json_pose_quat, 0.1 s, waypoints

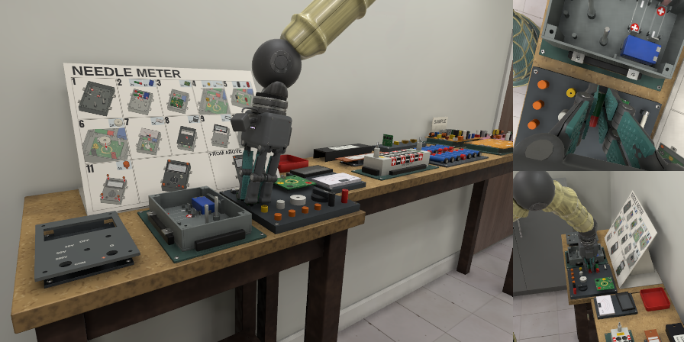R 637 -230 24, 5 17 -98, 96 -29 0, 13. Camera 268 216 219, 61 -75 -26, -77 -64 2
{"arm": {"position": [0.637, -0.230, 0.024], "rotation": [0.051, -0.801, -0.592, -0.071], "gripper": 0.013}}

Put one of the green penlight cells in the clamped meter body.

{"arm": {"position": [0.637, -0.229, 0.035], "rotation": [0.052, -0.801, -0.592, -0.071], "gripper": 0.000}}
